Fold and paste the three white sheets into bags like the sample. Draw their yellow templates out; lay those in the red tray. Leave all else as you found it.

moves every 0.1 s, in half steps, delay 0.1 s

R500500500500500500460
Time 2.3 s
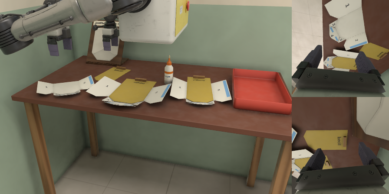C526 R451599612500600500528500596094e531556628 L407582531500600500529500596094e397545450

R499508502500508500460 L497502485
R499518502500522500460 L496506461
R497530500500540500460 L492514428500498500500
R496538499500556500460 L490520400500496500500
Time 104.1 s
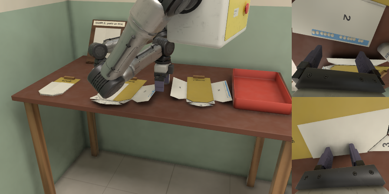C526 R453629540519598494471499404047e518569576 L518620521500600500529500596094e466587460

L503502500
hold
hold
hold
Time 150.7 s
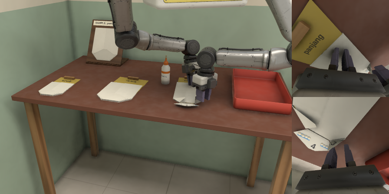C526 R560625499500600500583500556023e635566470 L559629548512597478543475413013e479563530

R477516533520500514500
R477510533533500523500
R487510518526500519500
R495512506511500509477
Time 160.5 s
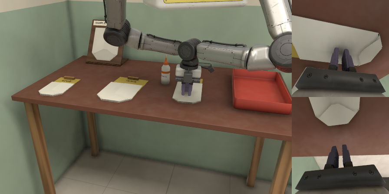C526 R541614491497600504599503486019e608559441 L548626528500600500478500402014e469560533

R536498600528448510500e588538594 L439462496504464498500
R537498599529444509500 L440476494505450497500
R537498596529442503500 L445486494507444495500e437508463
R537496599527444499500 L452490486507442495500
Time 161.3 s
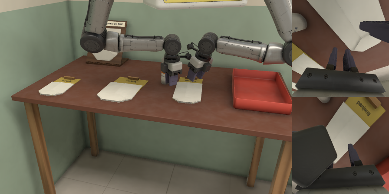C526 R557612532480594528577498564042e639568483 L528617523502600509548507413020e446563519

R543500598498448477500 L527502468506442492500
R540502599491452477500 L533502470506442490500e530536445
R530502601484456476500 L536504470506442490500e533534444
R518502601479460475500 L537504468506442490500e537534440
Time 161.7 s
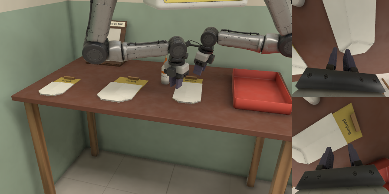C526 R565613552486597518547490588042e647566509 L534617516504599515581506441020e450571507

R485510589478466479500 L541506464505446488500e543532437
R458518572478474482500 L542508465503452490500e541528441
R460528542486484488500 L530512470502468494500
R479530519494494495500 L521512481503486497500
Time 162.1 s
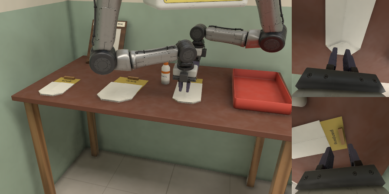C526 R561615570499600502525499597042e637567531 L543619509504598519597501475020e458578494

R497522503 L512510492
R501508498500500500500
L500500500
hold
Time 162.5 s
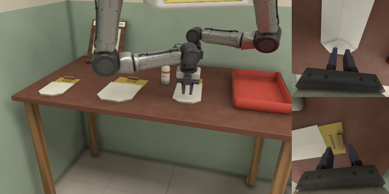C526 R560619571500600500524500597042e632568534 L545620508504598521598500478020e461579491

R500506500 L500504500
R500530503 L499524502
R499554504 L497544503
R497556503 L499544502
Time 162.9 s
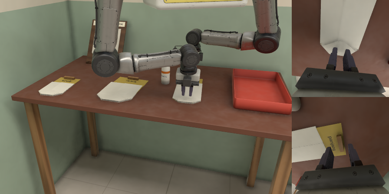C526 R560623572500600500524500597042e632568533 L545623508504598521598500478020e461579490

R497540500 L500532500
R500520500 L500516500498500499500
hold
hold
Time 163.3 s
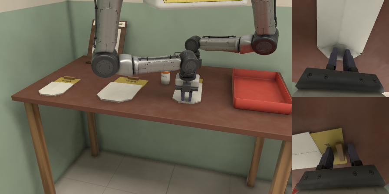C526 R559630572500600500524500597042e630570532 L545628508505598520598500478020e461579489

hold
R500500500498500499460
R500500500498500499460
R500500500500500500460
R500500500500500500460
hold
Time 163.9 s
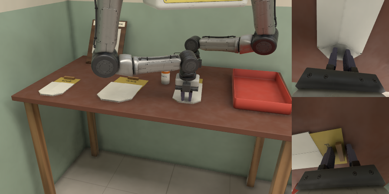C526 R559630572500600500524500597031e630570532 L545628508505598520598500478020e461579489

hold
hold
hold
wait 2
R503500505 L499506494
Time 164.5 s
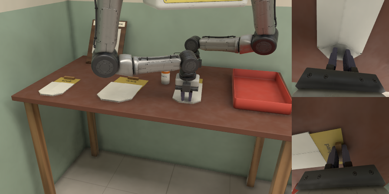C526 R559630572500600500524500597013e630570532 L545628508505598520598500478020e461579489

R506500515 L496506486
R508498530 L493506471e491500489
R508500540 L489506457e488500483
R510500553 L485506446e485500472
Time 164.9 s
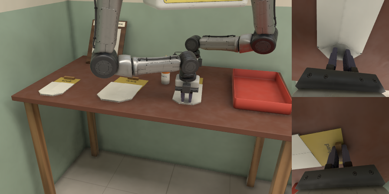C526 R561630576500600500524500597013e629569534 L544628504505598520598500478020e461579488

R513498560 L483506439e484500463
R514498561 L483506436e484500463
R516498562 L484506435e484500463
R516500562 L484506435
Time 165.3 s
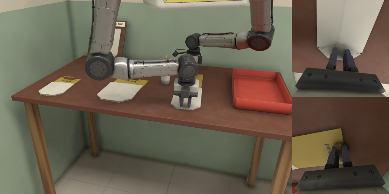C526 R563630589500600499524500597013e628567540 L541628492505598520598500478020e457579482

R514500561 L483506436
R512500549 L487506447
R509498536 L491506461
R506498518 L495506478
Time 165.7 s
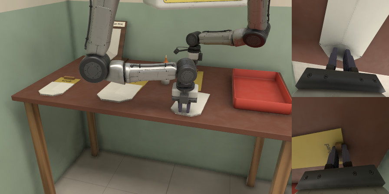C526 R566630599500600499524500597013e625565546 L539628482505598520597500478020e455579474

R501498506 L496506489
hold
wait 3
R500502497
hold
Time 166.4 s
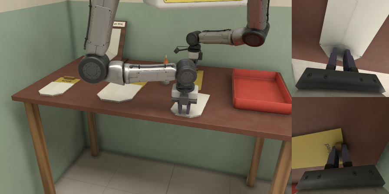C526 R566630602500600500524500597013e624565547 L538628479505598520598500478020e454579473

hold
hold
R505476494 L497490497
R517452486 L493472496e493498505
R552440465493494499500 L478452505500504500500e477492512
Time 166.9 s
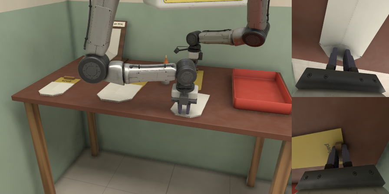C526 R567628601500600500524500597013e625565547 L538628479505598520597500478020e454579472

R585442445484488497500 L460446514500510500500e457486517
R603452432477484496500 L445456516499518502500e441478524
R607460428475482495500 L438470516499520502500e436474527
R610466428480484496500 L449484515499514502500
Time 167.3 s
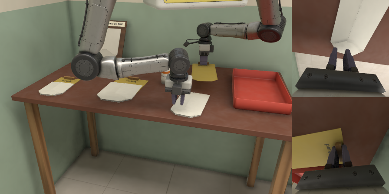C526 R582616591502600491517508598013e642558543 L530618481506598519596500471020e446576476

R611470429486490498500 L467494509
R616474433493498499500 L487500503
R617478438503506500500
R619484445512512502500
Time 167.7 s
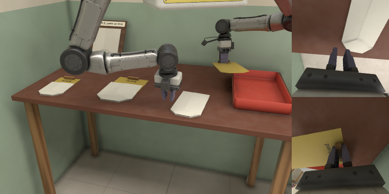C526 R602610578505598482510518598013e663544534 L523616483507598518594500465020e438573478

R621492452519518503500
R619502461520520504500
R607512469520518504500
R572522482513512503500
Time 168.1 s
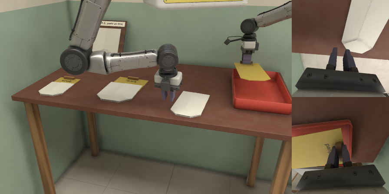C526 R630608566502600493521506598013e680517525 L523616483507598518594500465020e438573478

R537528490507504501500
R511520496
R501508498500500500500
hold
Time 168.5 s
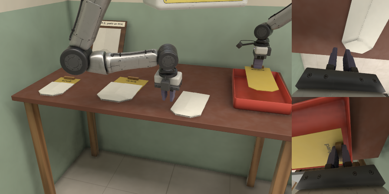C526 R640613564500600500526500597013e682509524 L522616483506598518594500465020e438573478

hold
hold
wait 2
R500500503
hold
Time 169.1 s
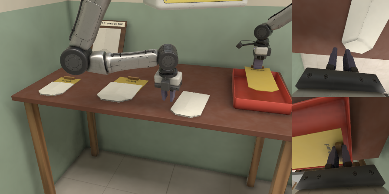C526 R640613564500600500526500596013e682509524 L523616483506598518594500465020e438573478

hold
R500498500
hold
R498516499
R497544497
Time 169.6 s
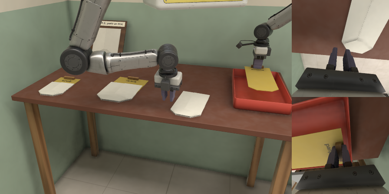C526 R640613564500600500526500596013e682509524 L523616483506598518594500465020e438573478

R495562496500502503500
R497564497
R500552500
R500536500
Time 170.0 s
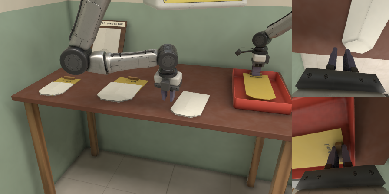C526 R640624564499600500527500596013e680521520 L523616483506598518594500465020e438573478

R500520500500500500511
hold
R500500500
hold
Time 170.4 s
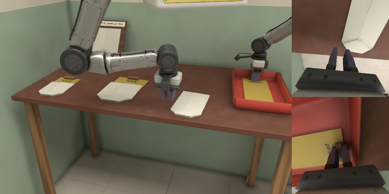C526 R640629564499600500527500596013e678526519 L523616483506598518594500465020e438573478

hold
hold
hold
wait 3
R499474502 L486498523500498500500
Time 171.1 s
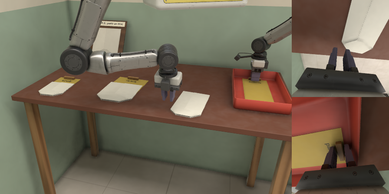C526 R640629564499600500527500596024e678526519 L523616483506598518594500465020e438573478

R490446502500500500518 L472498549500494500500
R459430512501504498500 L453496581500488500500e457472532
R421434520500508500500 L441496599500484500500e450464541
R390452526500512500500 L433494608500480500500e448460540
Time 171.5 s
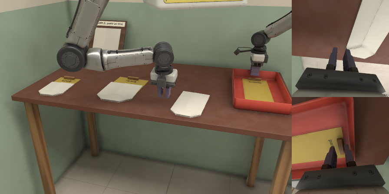C526 R637620565500600500528500596024e680519521 L518616492506598518595500469020e433570482

R376474530500514500500 L433494608500476500500e453460534
R372488531500518500500 L436494608500474500500e459462531
R372492531499520502500 L435494610502472501500e464464530
R372492531500520500500 L435494610502472501500e467466530
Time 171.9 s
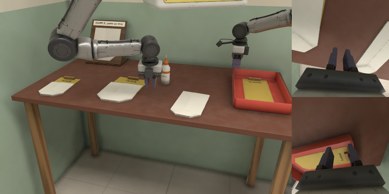C526 R616613569500600500536500593042e672536523 L505614512503598519599500483020e423561489

R372494531500520500500 L436494608503474500500e473468529
R371494530500520500500 L435496610503476500500e476468529
R373494530500518500500 L436496608501476498500e483470530
R378496531500514500500 L439496605500480500500e487474531
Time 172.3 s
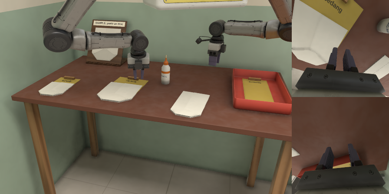C526 R585611577500600500551500586042e652557530 L490613538499598520600500505020e417554496

R388500529500512500500 L443496596502484501500e490478531
R418506520500508500500 L457500573503490500500
R453512510 L474504546
R483510502 L492506519
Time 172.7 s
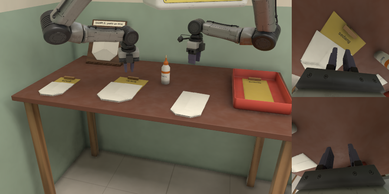C526 R562611583500600500559500581042e631567538 L478613558496598520599500517020e415550502

R497504500
hold
hold
B500500501
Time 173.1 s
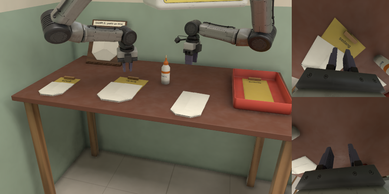C526 R560612583500600500559500581042e628568538 L477613560497598521599500517020e415549503

B503505508
B508513521
B514523537
B520531551
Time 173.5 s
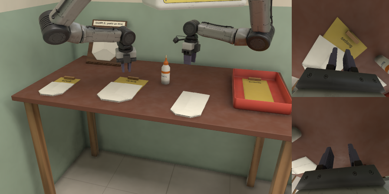C526 R556612584500600500557500582042e624568541 L474614559496598521598499520020e412549500

B526537562
B531541569
B534543574
B537541575
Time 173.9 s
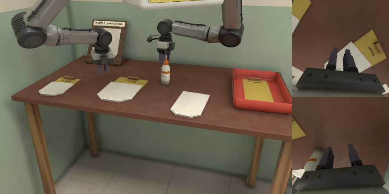C526 R520612591500600500542500591042e595568561 L443613552493598520593500536020e393549484

B538537572
B536532565
B532525556
B525518544
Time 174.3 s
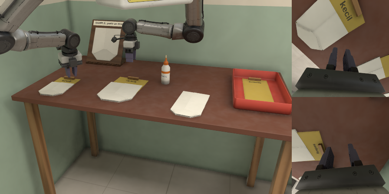C526 R475612595500600500522500598042e556568581 L408613541489598518584500555020e374549463

B517511529
B508505514
hold
hold
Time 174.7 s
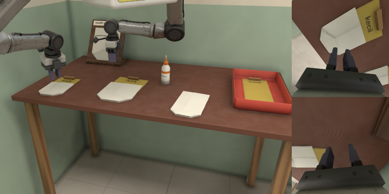C526 R456612595500600500512500599042e537568589 L394613535487598517578500562020e367549454

R501500498
hold
hold
hold
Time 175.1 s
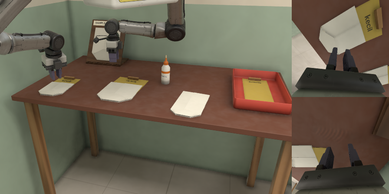C526 R457612595500600500512500599042e538568589 L395613535487598517578500562020e368549455

hold
hold
R475500489 L487506497500498500500
R447500479500502500500 L475514492500496500500
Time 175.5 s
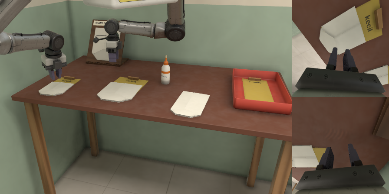C526 R456612595500600500512500599042e538568589 L395613535487598517578500562020e368549455

R410500467500506500500 L458522488500494500500
R390502460500510500500 L452528486500494500500
R381502455500512500500 L462526489
R382502454500512500500 L477518494
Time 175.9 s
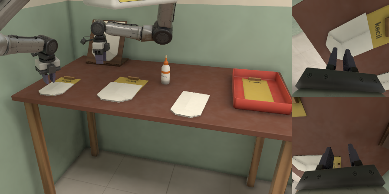C526 R440612589500600500516500599042e522571585 L387618533487598516576500565020e367548452

R382502454500512500500 L491510498
R381504455502510501500
R385510456502510501500
R396516460500508500500 L498500499500498500500
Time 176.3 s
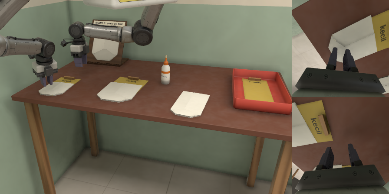C526 R412613578500600500525500597042e497570577 L384620532487598516576500565020e367548451

R429524472
R463526488
R491520498 L502500501
R500508500
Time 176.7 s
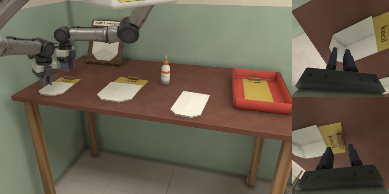C526 R399618573501600500528500596042e480566570 L384620532486598516575500566020e367548451

hold
hold
hold
hold
hold
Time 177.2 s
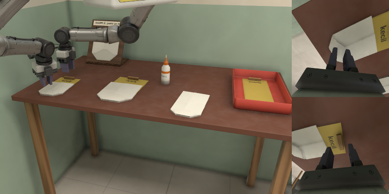C526 R399619573500600500528500596042e480566570 L384620532486598516575500566020e367548451

R502500501
hold
hold
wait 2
Re501492521
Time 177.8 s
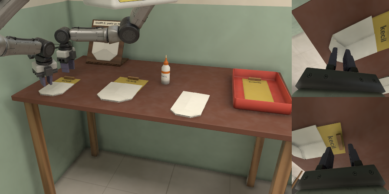C526 R399619573500600500528500596042e480566570 L384620532486598516575500566020e367548451

Re499482541
Re497474550
Re496472549
Re494470547
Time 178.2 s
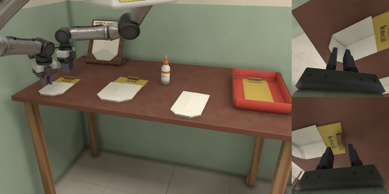C526 R399619573500600500528500596042e480563577 L384620532486598516575500566020e367548451

Re491468545
Re488464542
Re491472529
hold
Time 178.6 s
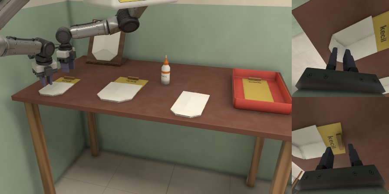C526 R399619573500600500528500596042e478556586 L384620532486598516575500566020e367548451

hold
hold
hold
R496528499502502501500 L497524500
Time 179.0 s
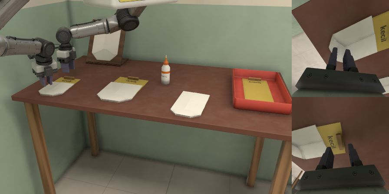C526 R399619573500600500528500596042e477555588 L384620532486598516575500566020e367548451

R494556498 L495546496499500502500
R498558496 L498548496
R501540498 L498532499
R500520503 L499516502
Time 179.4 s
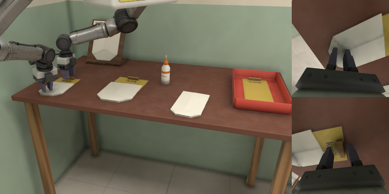C526 R398628572500600500529500596042e476556583 L383628531486598515575500566020e369551452

R499508502
hold
hold
R502498501500500500460
R502500501500500500460
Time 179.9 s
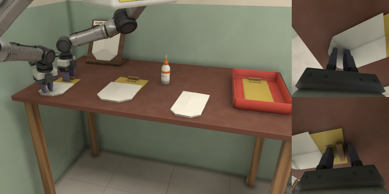C526 R398630572500600500529500596042e475557582 L383628531486598515575500566020e370551452

R500500500500500500460
R500500500
R500498500500500500462
hold
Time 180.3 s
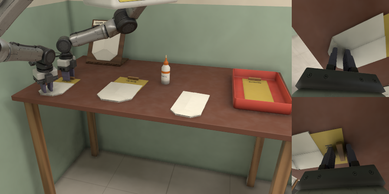C526 R398630573500600500529500596029e475557582 L383628532486598515575500566020e370551452

hold
hold
hold
hold
R502500510
